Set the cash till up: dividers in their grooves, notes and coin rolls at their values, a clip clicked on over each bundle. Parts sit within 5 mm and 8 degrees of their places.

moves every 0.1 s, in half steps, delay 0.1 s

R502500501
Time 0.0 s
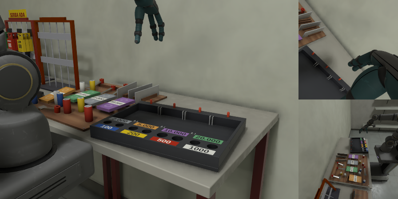C517 R500513430500600500555500584080t513490603i518589604m503590605e422462366

R502506501
R502520501e500518500
R502538501e500536500
R502556501e500552500
R502564501e500556500
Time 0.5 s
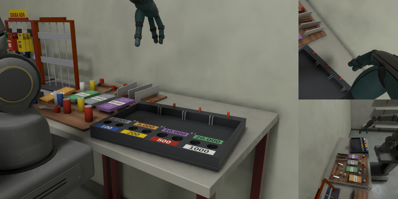C517 R500517430500600500555500584080t513490603i518589604m503590605e422467366

R502562501e500556500
R502554501e500556500
R503538499e498552499
hold
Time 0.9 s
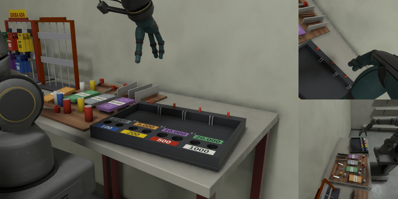C517 R500527430500600500555500584080t513490603i518589604m503590605e422476366

hold
hold
hold
hold
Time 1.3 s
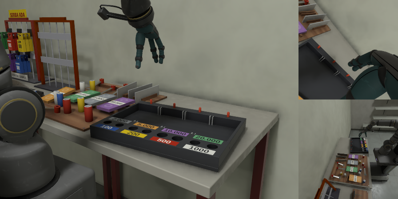C517 R500528430500600501555500584080t513490603i518589604m503590605e422478366

hold
B503506497
B509518492
B516533485
B522545480
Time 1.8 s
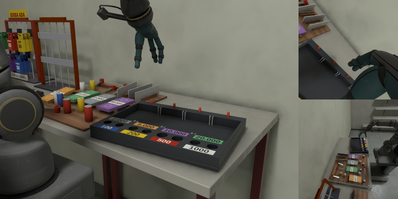C517 R498529434500600501557500582080t513490603i518589604m503590605e418478372

B525551477
B525550477
B522544480
B517534484
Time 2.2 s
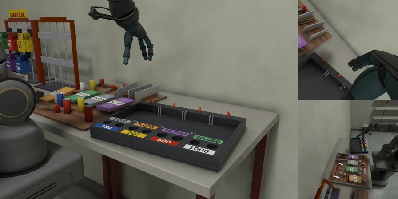C517 R491529449500600500562500579080t513490603i518589604m503590605e407478392

B510520491
R502500497
hold
hold
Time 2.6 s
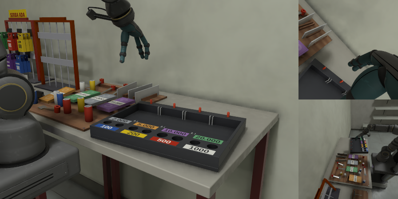C517 R490529452500600501563500578080t513490603i518589604m503590605e405478397

hold
hold
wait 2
R499506519500508500500t500505501i500495501m500494500
R496512538503518499500t500511501i500489501m500489500
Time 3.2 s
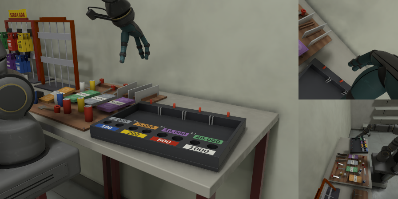C517 R490529453500600501563500578080t513490603i518589604m503590605e405478397

R493522565504530498500i500488501m500488500
R491526583504538498500t500512500i500488500m500488500
R489532593506542499500t500512500i500489500m500488500
R488532598506546499500t500512500i500489500m500488500
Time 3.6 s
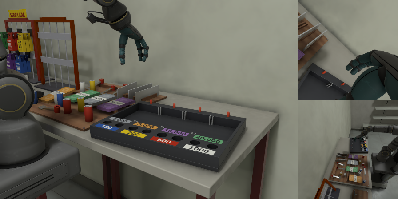C517 R488532463501600502575498566059t513503604i518574606m503575605e405478401

R489534600506546499500t500513500i500489500m500488500
R489534600506548499500t500512500i500488500m500488500
R487534602508546498500t500510500i500489500m500488500
R486534601510546499500t500509500i500494500m500495500
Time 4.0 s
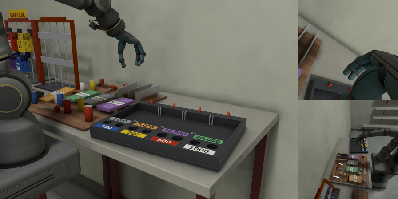C517 R486538479502600503590497543031t513517605i518561606m503561605e411477409

R486532601510546499500t500503500i500496500m500496500
R487530602510548499500t500503500m500498500
R490528602510548499500t501506498i500493498m500496499
R490530602510548499500t500501500i500499500m500499500
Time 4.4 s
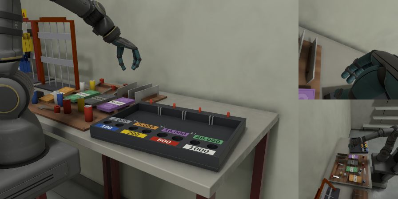C517 R483544496503600507598496518020t513523605i518555606m503555605e430479417

R491532600510548499500
R490536602509548501500t500498501
R489540600509548501500
R488544598508546503500
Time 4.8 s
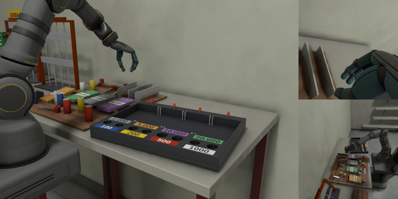C517 R481549513505599511599497490018t513523605i518554606m503555605e444489435

R489550596508546503500
R490556592508544503500
R490558573506534502500
R493554550504524501500
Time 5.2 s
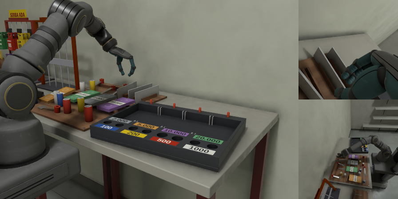C517 R479557529506599513593499464018t513523605i518554606m503555605e443506454

R498534525
R501516510503506499500
hold
hold
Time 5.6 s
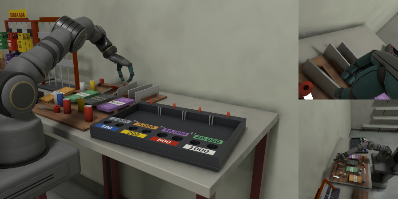C517 R478563534507599514590500456018t513523605i518554606m503555605e442512459

hold
hold
hold
R503498499
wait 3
R504514498498500499500
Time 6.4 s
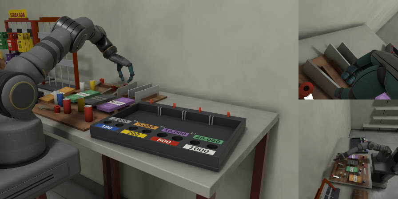C517 R478563534507599514590500457018t513523605i518554606m503555605e442512459

R504528498
R504538498
R503538499
R503526499501500498500
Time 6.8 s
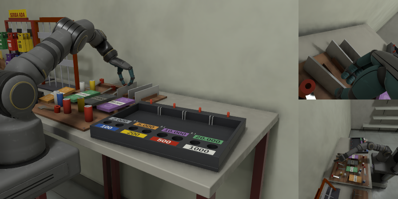C517 R479568534507599513590499457018t513523605i518554606m503555605e442513459

hold
hold
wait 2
Rt500506500i500494500m500495500
hold
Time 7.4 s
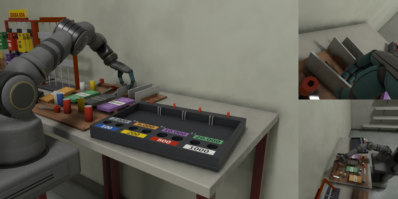C517 R479570534508599514590499457018t513524605i518554606m503555605e442514459

Rt500506500i500493500m500494500
Rt500506500i500493500m500494500
Rt500505500i500493500m500494500
Rt500506500i500494499m500494500
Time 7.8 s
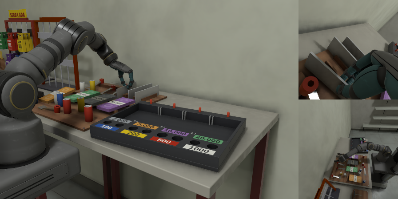C517 R479570534508599514590499457004t513531605i518547606m503547606e442514459

Rt500505498i500494498m500498499
Rt501517493i499488495m500496497
Rt503528486i498484492m500494495
Rt504531483i498483491m501492495
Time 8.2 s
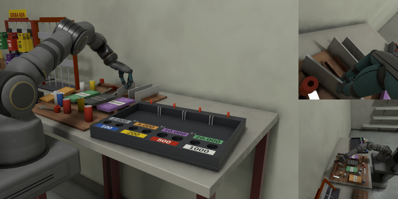C517 R479570534508599514590499457000t513531605i518542605m503544605e442514459

Rt504532484i497481491m501491496
Rt504530485i497479490
R501494498t504529485i498478489
R501476498m500489494
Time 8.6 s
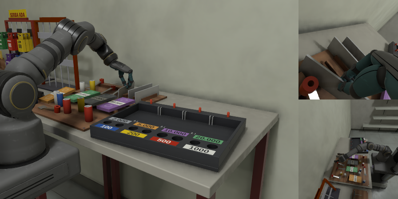C517 R479570534508599514590499457000t513533604i518543606m504545605e442514459

R502452494
R506428480e506466477
R512418457e514446457
R522426423500502500500
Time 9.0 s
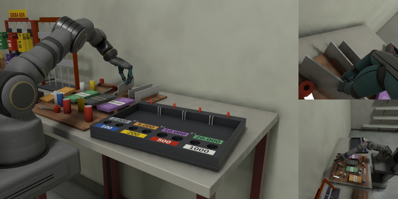C517 R479562533508599514590499457000t512533604i517543606m503544605e443509456

R528444396500504500500
R532464375
R532480368498504499500
R534490366498504499500
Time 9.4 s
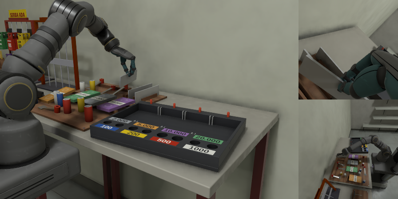C517 R484553516509599514589499455000t512533604i517543606m503544605e445493440

R534494366498504499500
R534494366498506499500
R535494365
R534496366
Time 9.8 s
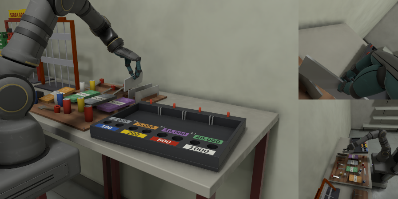C517 R490552494510599514588497453000t512533604i517543606m503544605e438483424

R535496365498504499500
R534498366
R535502367500506500500
R532514372500506500500
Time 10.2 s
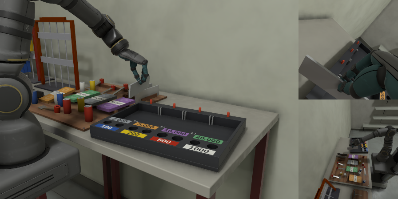C517 R496552472511598514587497451000t512533604i517543606m503544605e425477414

R531526381
R523540412
R514544447
R506534477t506530485m501490495
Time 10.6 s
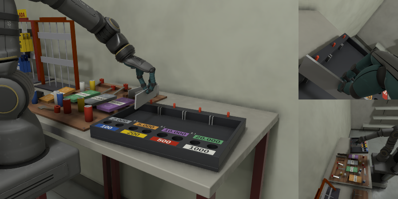C517 R501556453512598514586497450000t512533604i517543606m503544605e419477411

R503520492
hold
hold
hold
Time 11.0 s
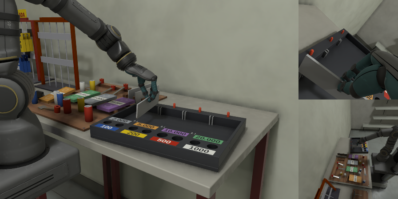C517 R501560452512598513586497449000t513533605i518543606m504544605e420477411

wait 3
R502500501
hold
hold
R499502502495506497500
R497502505488516489500
R497504505486518486500
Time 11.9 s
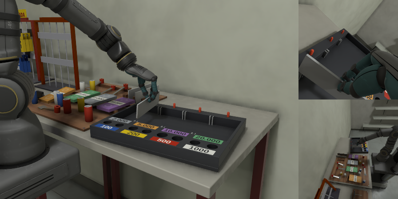C517 R501560452513598512585495448000t513533605i518543606m504544605e422477412

R498504506489514488500
R501508503
R502512501
R503514499
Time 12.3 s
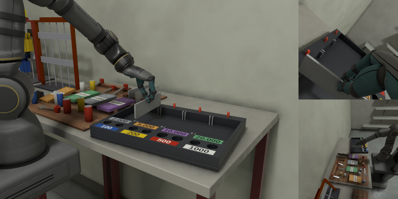C517 R501561452519598505581487442000t513533605i518543606m504544605e425477413

R500514500
R500514500
R500512500
R501514498
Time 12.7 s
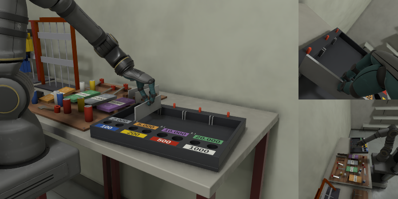C517 R501563452520598505581487442000t513533605i518543606m504544605e427478413

R502516501
R502518501
R503518502
R503518502
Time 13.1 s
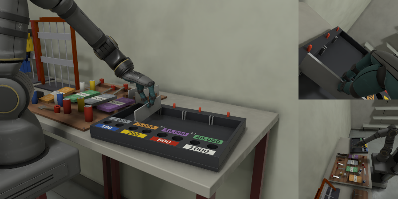C517 R501565452520598505580487442000t513533605i517543606m504544605e428478414

R503520502
R503520502
R502520501
R502520501
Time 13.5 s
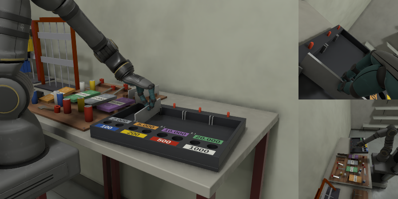C517 R501567452520598505580487442000t513533605i517543606m504544605e430478414

R502520501
R502520501
R502520501t506530484i498480490m500490494e522504500
R502518501
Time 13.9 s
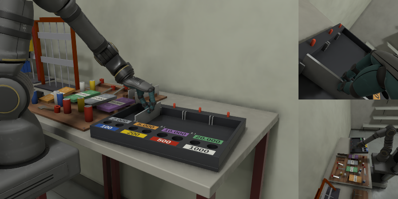C517 R501569452520598505581486442000t513533605i518543606m504544605e431479415

hold
Rt504529485i497478489m502490495
hold
hold
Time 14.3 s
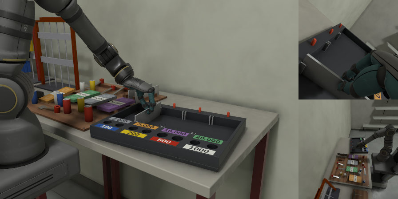C517 R501570452520598505581486442000t513534604i518543606m503545605e432479414

R502508501t502515494i498489496m500495498
R502500501t499500500i499500500m499499500
Rt500499500i500501500m499501500
Rt500499500i501502501m499502500
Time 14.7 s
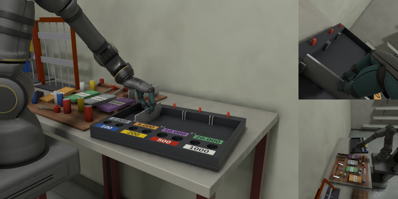C517 R501569452520598505581487442000t512532605i517544606m503545606e432479414

Rt501499499i500502500m499502499
Rt500498499i500503500m499503499
Rt500492500i500512499m500508500
Rt500491500i500513499m501506501
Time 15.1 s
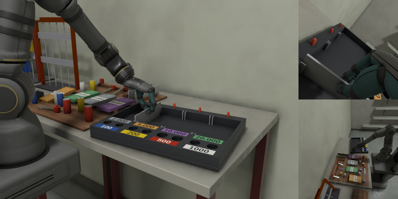C517 R501570452519598505581487442006t512529604i518547607m502549605e432479414

Rt500495500i500513498
Rt500501500i500501499m501499500
R503484499t500501500i500499500m501501500
R503462499
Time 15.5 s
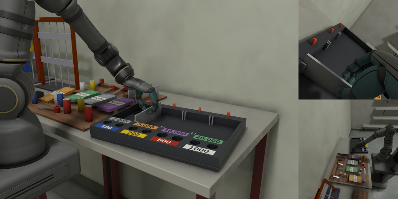C517 R501569452519598505581487442016t512525604i518555605m503553605e432479414

R501442510t500499500
R498432528502500501500m500501500
R495440559
R491456593502500504500
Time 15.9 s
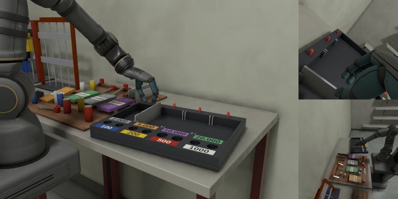C517 R500559456519598505581487442018t512524604i518555605m503554605e427478413

R489476618504500505500
R489492629504500505500
R489502632505500503500
R489506632505500503500
